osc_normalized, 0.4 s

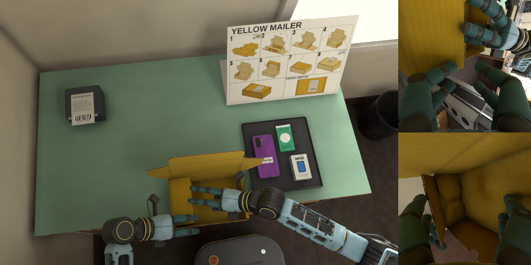R 357 144 70, 26 77 -59, -18 -56 -81, 112, tips 19 -66 131, 19 68 130, -19 67 132, -19 -66 131. L 283 207 126, -5 -79 -62, -3 -62 79, 25, tips 19 23 131, 19 -18 129, -19 -23 131, -19 23 131. Base. Camera 237 200 1104, 31 -7 -95, -17 -99 1

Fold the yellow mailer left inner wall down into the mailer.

[0.004, 0.042, -0.006, -0.108, 0.037, 0.022, -1.00, 0.000, 0.000, 0.000, 0.000, -0.007, 0.006, 0.000, -0.007, 0.001, 0.000, 0.000, 0.000, 0.004, 0.005, -0.002, 0.000, 0.000, 0.000, 0.43, 0.000, 0.000, 0.000, 0.000, -0.023, 0.012, 0.000, 0.000, 0.000, 0.000, 0.000, 0.000, 0.000, 0.000, 0.000]
